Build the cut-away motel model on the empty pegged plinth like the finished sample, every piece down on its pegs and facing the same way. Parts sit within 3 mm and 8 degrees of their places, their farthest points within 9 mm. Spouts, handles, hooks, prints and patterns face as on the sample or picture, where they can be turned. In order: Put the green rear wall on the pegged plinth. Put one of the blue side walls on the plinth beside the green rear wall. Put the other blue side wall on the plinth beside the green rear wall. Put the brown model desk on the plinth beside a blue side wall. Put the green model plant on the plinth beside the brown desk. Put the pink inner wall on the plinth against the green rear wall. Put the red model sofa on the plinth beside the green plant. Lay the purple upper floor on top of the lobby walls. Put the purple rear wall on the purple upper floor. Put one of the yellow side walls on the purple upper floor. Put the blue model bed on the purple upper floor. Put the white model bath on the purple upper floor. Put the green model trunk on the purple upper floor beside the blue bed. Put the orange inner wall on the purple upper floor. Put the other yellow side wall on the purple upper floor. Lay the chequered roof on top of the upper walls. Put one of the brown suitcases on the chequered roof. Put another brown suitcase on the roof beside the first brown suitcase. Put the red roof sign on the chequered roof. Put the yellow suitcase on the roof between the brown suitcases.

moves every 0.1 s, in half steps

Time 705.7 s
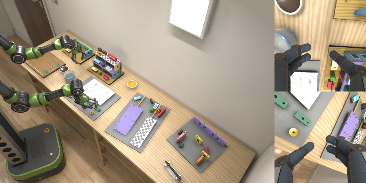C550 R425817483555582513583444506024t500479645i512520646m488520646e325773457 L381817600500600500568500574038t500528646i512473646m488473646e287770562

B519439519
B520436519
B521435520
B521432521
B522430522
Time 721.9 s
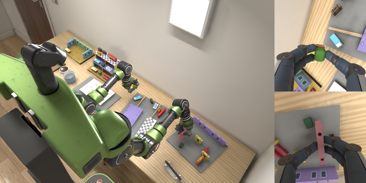C550 R573821436501600501438500578006t500489643i512512646m488512646e506763382 L493808522538583541467554422016t500516644i512484646m488482646e420767449

R540434442506534494500m500478489 L484476510480460484500
R546454438508536494500 L484484510476458486500
R544476438508536494500 L486490510476460490500
R540488442508534494500 L486494510474460492500
R530494452506528496500 L486496510472462494500
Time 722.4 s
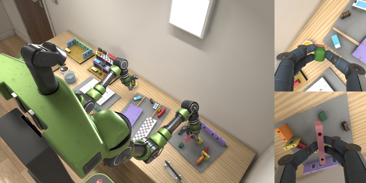C550 R582810425506600506458497591006t500489643i512512646m488512646e509764377 L490804525535585540498543410016t500516644i512484646m488482646e419766452

R522496464504520496500 L486498510470462496500
R512498478502512498500 L486498510470462500500
Rt500523488m500478490 L486498510470460502500
L486496510472460502500
L484498510474460500500
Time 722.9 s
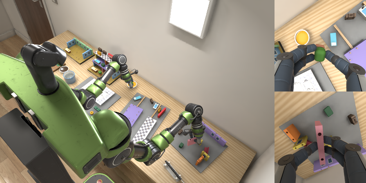C550 R586810419509599507469496595006t500489644i512512646m488512646e510764375 L487804527524593528528521406016t500516644i512484646m488482646e420763458

L484498510476458500500
L484498510478456498500
Rt500522488i500480490m500480490 L484498508480454498500
L484498508484454498500
L486498508484454498500
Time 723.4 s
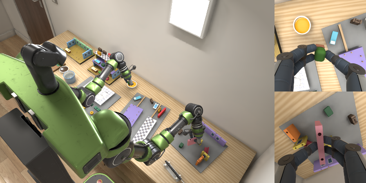C550 R586810419509599507469496595006t500489644i512512646m488512646e510764375 L484804529517597519557506418016t500516644i512484646m488482646e419762460

L484498510486454498500
L484498510486454498500
L484498510486454498500
L484498510488454500500t500481493
L484498510488454500500
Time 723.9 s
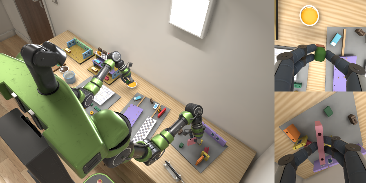C550 R586810419509599507469496595006t500489644i512512646m488512646e510764375 L481804531513598514581498441016t500516644i512484646m488482646e417763460

L484498508488452500500
L484498508488452500500i500521490m500518492
L484498508488452502500t500481492i500520490m500517492
Rt500521489 L484498508490454504500i500519491m500516493
L484498510490452504500
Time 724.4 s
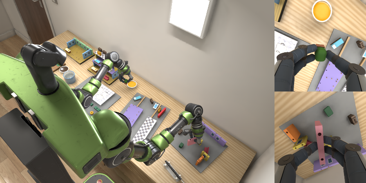C550 R586810419509599507469496595006t500489644i512512646m488512646e510764375 L478804534507599508596495473016t500518645i512485646m488483646e415764459

L484498510490452504500
L486498510492452504500
L486498508492454504500
L486498508492456504500
L486498506494458504500
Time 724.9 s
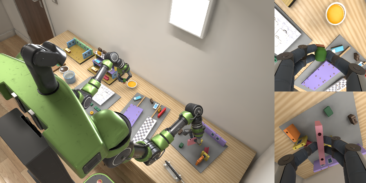C550 R586810419509599507469496595006t500489644i512512646m488512646e510764375 L475804536502600503600497508016t500518645i512485646m488483646e414765458

L488498506496466504500
L492498504498474504500
L494498502498486502500
hold
hold
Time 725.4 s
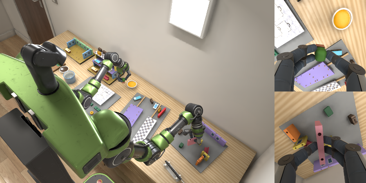C550 R586810419509599507469496595006t500489644i512512646m488512646e510764375 L473804537500600500597500525016t500518645i512485646m488483646e415765458

L498498498
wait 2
B500502500
B500506500
B500513500
B500521500
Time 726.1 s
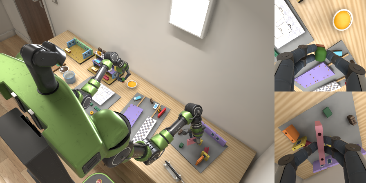C550 R585810420509599507469496595006t500489644i512512646m488512646e509764376 L472803538500600501597500525016t500518645i512485646m488483646e413765459

B500529500
B500536500
B499542500
B499548500
B499553500
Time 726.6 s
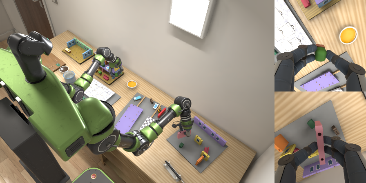C550 R570810433509599507469496595006t500489644i512512646m488512646e494764389 L457804551500600501597500525016t500518645i512485646m488483646e398765472

B500558501
Rt500521490i500479489m500479489 B500562501
B500566500
B500569500
B499571500
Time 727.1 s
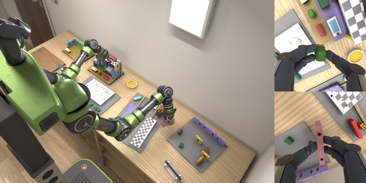C550 R546810454509599507469496595006t500488644i512511646m488511646e470764410 L433804572500600501597500525016t500518645i512485646m488483646e374765493

B499573501
B499574500
B500574500
B500573500
B499571501
